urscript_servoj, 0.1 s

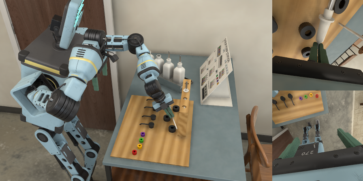R joints 133 41 -68 113 127 -115 85, 318 -181 433, 0 0 -100, 0 -100 0, 110. L joints 108 15 -115 81 -118 55 10, 615 59 61, 52 -4 -86, 82 31 48, 4. Torso joints 482. Base. Camera 741 -1183 1172, -20 77 -60, 97 23 -4
servoj([2.3128, 0.7114, -1.1919, 1.9686, 2.2221, -2.0102, 1.4793]) # right
rq_move(0) # right
servoj([1.8816, 0.2561, -2.0123, 1.4222, -2.0567, 0.9529, 0.1764]) # left
rq_move(245) # left
set_torso([0.482])
set_base([0.000, 0.000, 0.0000])

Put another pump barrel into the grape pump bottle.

servoj([2.3085, 0.7120, -1.1941, 1.9697, 2.2195, -2.0087, 1.4776]) # right
servoj([1.9250, 0.3125, -2.0201, 1.6066, -2.0632, 0.9860, 0.2584]) # left
rq_move(255) # left
set_base([0.000, 0.000, -0.0001])
